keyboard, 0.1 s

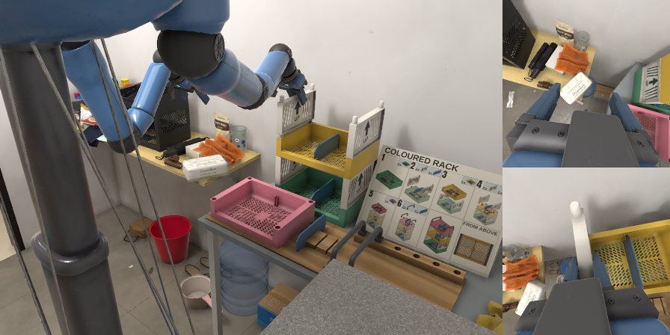R 176 445 1449, 37 81 46, 77 0 -63, 26. L -214 453 1502, 35 77 54, 84 0 -54, 94. Base. Camera 1624, 0 45 89, 100 0 0

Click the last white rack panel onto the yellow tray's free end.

R> f5 x26
